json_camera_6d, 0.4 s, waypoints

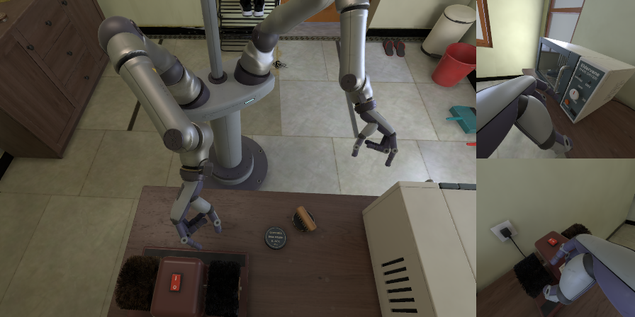R -79 194 629, 52 80 30, -81 57 -12, 22, tips 16 20 137, 25 81 139, 6 36 98, -11 31 88. L 429 -5 807, -25 95 20, -94 -29 20, 51, tips 16 -1 137, 27 -101 138, 5 -37 98, -11 -30 88. Camera 1618, -3 -51 -86
{"right": {"position": [-0.079, 0.194, 0.629], "rotation": [0.270, 0.175, -0.947, -0.809, 0.574, -0.125], "gripper": 0.022, "thumb": [0.016, 0.020, 0.137], "index": [0.025, 0.081, 0.139], "middle": [0.006, 0.036, 0.098], "ring": [-0.011, 0.031, 0.088]}, "left": {"position": [0.429, -0.005, 0.807], "rotation": [-0.249, 0.134, -0.959, -0.936, -0.288, 0.202], "gripper": 0.051, "thumb": [0.016, -0.001, 0.137], "index": [0.027, -0.101, 0.138], "middle": [0.005, -0.037, 0.098], "ring": [-0.011, -0.030, 0.088]}}

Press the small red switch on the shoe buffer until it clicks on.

{"right": {"position": [-0.149, 0.208, 0.588], "rotation": [0.308, 0.150, -0.939, -0.759, 0.634, -0.148], "gripper": 0.022, "thumb": [0.016, 0.020, 0.137], "index": [0.025, 0.082, 0.139], "middle": [0.005, 0.036, 0.098], "ring": [-0.011, 0.030, 0.087]}, "left": {"position": [0.429, -0.005, 0.807], "rotation": [-0.249, 0.135, -0.959, -0.936, -0.287, 0.202], "gripper": 0.050, "thumb": [0.017, -0.001, 0.137], "index": [0.027, -0.100, 0.138], "middle": [0.005, -0.037, 0.098], "ring": [-0.011, -0.030, 0.088]}}
